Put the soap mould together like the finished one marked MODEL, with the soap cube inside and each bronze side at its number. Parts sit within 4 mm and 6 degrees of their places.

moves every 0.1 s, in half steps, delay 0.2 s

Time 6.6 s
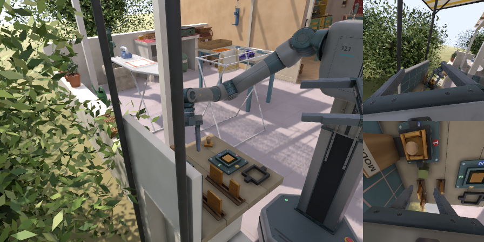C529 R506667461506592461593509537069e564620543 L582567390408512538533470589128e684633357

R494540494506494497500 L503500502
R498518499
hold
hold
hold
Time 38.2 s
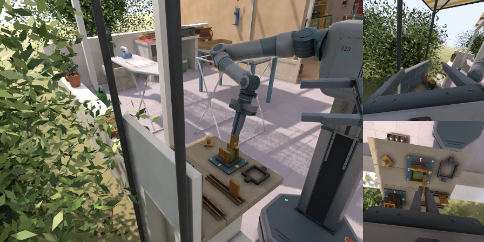C529 R562655481479596484559500419011e556575572 L582567390408512538533470589128e683633357

R504514500500500500500e498502492
R505532498e496506491
R505542498e499514490
R504544500
R503552502
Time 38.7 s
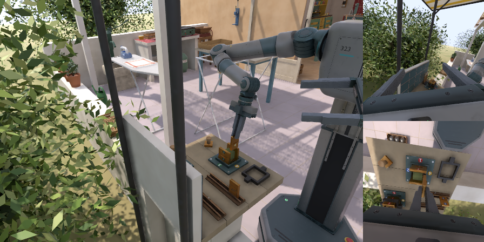C529 R563659481479597485559500419011e555576571 L582567390408512538533470589128e683633357

R503562504
R501568503
R501566503
R502554501
R503542502
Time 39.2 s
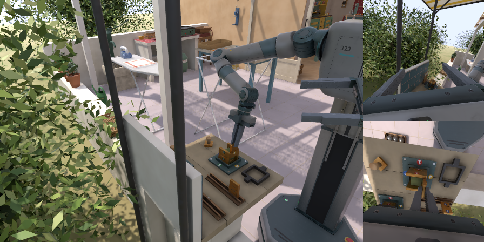C529 R562673481479597485559500419011e556583570 L582567390408512538533470589128e684633357

R503534502
R503530502
R502520501
hold
hold
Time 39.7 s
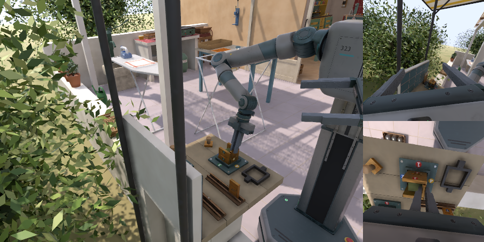C529 R562681481479597485559500419011e557587569 L582567390408512538533470589128e684633357

R502500501500500500500
hold
hold
R502502501500500500522
hold
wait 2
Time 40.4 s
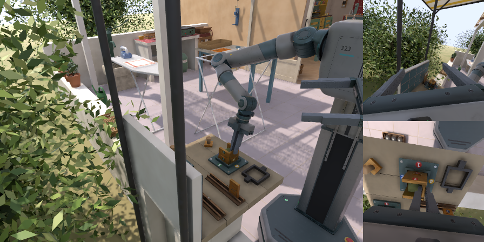C529 R562682482479597485559500419029e557587569 L582567390408512538533470589128e684633357

hold
hold
hold
hold
hold
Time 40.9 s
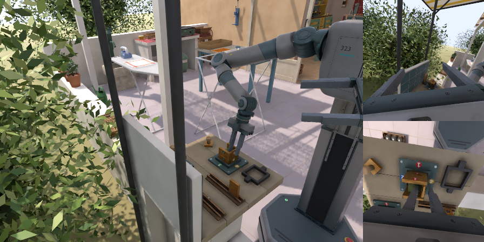C529 R562682482479597485559500419033e557587569 L582567390408512538533470589128e684633357

R503472499
R501446494502496501500e489474496
R498432471511478504500
R492440445522456505500
R488462418533438507500
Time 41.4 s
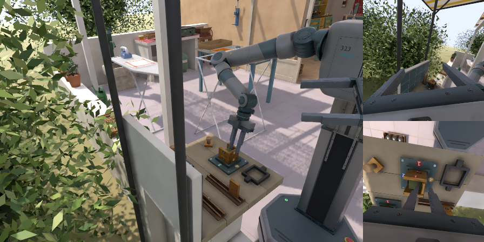C529 R562675480479597486562502421033e555584568 L582567390408512538533470589128e683633357

R484482404538426505500
R487496399541420504500e449508337
R486500398540418502500e458496333
R486500398540420497500
R486500398541420495500
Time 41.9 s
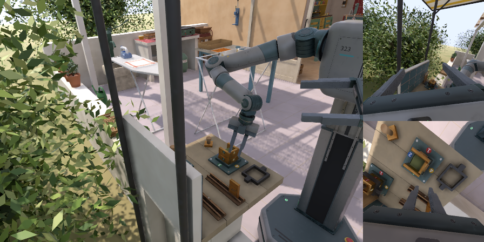C529 R559670460480598501592520467033e544585537 L582567390408512538533470589128e683633357

R486500398541420493500
R485500400540420490500
R485500403537422486500
R486500410534428484500
R490500428527442488500
